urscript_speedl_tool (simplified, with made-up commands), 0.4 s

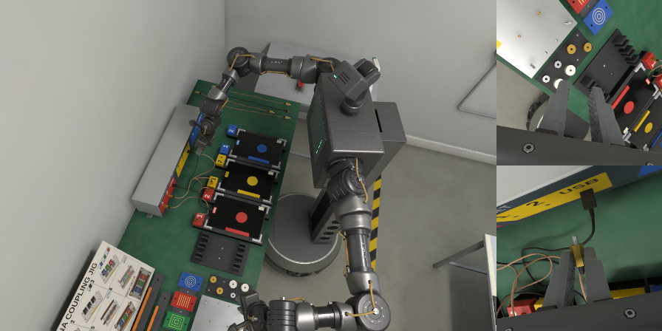R -172 1362 884, -31 94 -15, 31 24 92, 12. L 32 1191 169, -35 88 33, -23 -42 88, 22. Base. Camera 1475, 4 86 51, 100 -5 0

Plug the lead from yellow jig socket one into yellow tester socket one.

right: speedl(in_tool([0.017, -0.162, 0.140, 0.40, -0.03, -0.02]), a=5)
right: rq_move(255)
left: speedl(in_tool([0.000, 0.000, 0.000, 0.00, 0.00, 0.00]), a=5)
left: rq_move(203)
set_base([0.000, 0.000, 0.000])
